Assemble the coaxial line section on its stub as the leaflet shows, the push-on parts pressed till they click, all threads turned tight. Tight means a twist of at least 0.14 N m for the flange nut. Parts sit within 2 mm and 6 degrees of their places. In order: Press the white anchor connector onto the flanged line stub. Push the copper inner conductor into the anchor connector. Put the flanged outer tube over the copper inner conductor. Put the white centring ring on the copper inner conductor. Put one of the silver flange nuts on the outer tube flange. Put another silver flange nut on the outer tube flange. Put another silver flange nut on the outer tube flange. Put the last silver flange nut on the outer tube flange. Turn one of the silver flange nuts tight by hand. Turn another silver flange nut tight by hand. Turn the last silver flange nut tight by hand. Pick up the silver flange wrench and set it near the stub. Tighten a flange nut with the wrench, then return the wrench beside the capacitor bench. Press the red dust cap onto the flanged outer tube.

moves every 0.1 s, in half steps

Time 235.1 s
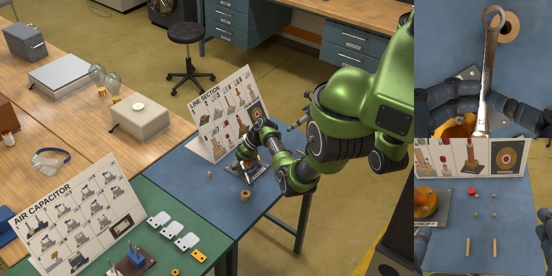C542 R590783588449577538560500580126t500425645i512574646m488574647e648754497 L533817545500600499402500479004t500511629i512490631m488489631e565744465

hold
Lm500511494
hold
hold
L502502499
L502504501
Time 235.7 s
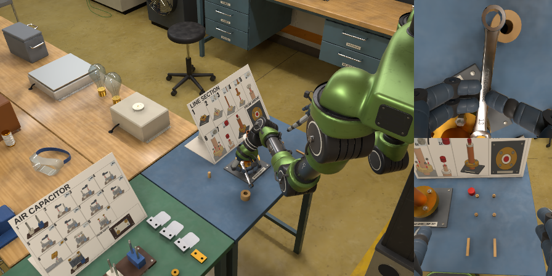C542 R590783588449577538560500580126t500425645i512574646m488574647e648754497 L533818545500600499402500479004t500511629i512490631m488489631e565743466

L501502502
L499500504
hold
L499498502
L499498502
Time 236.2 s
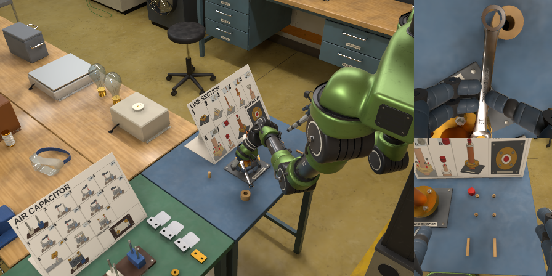C542 R590783588449577538560500580126t500425645i512574646m488574647e648754497 L533818546500600499402500479004t500511629i512490631m488489631e565743467

hold
L499498498
L497498497500502500500
L495498496
L493498496500504500500
L493498496500506500500
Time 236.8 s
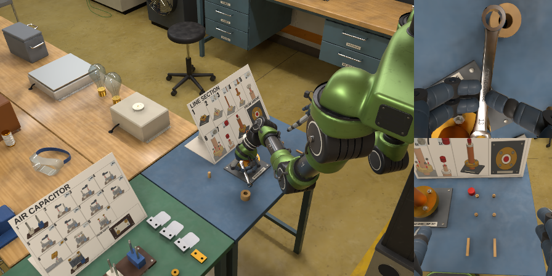C542 R591783588449577538560500580126t500425645i512574646m488574647e648754497 L532818546500600499402500480004t500511629i512490631m488489631e564742467

L494498494500508500500
L492498493500508500500
L491498495500510500500
L491498495500510500500
L491498495502510501500
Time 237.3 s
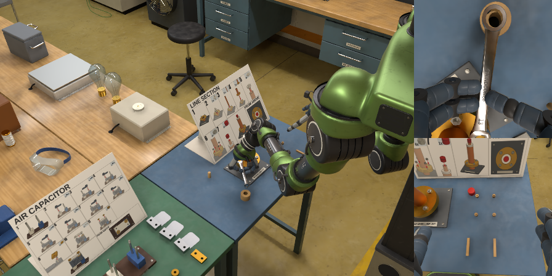C542 R591783588449577538560500580126t500425645i512574646m488574647e648754497 L530818546500600499401500488004t500511629i512490631m488489631e564743466

L493498496502510501500
L492498498500508500500
L492498498500508500500
L490498497500510500500
L491498495500510500500
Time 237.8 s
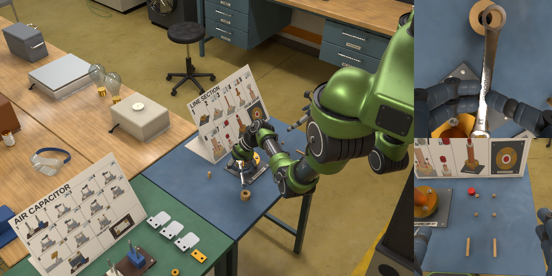C542 R590783588449577538560500580126t500425645i512574646m488574647e648754497 L528818546500600499400500496004t500511629i512490631m488489631e564744464

L491498495500510500500
L493500496500510500500
L492500498502510501500
L492498498502508501500
L492498498500508500500
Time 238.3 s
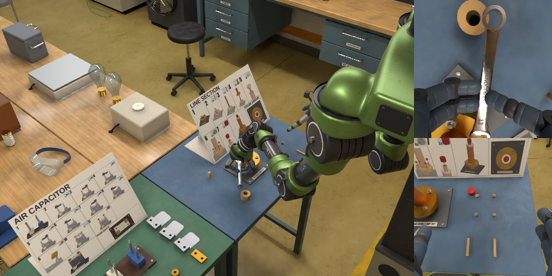C542 R590783588449577538560500580126t500425645i512574646m488574647e648754497 L527818546500600499400500504004t500511629i512490631m488489631e563745463

L494498498500506500500
L496498501500504500500
hold
hold
hold
L500498500
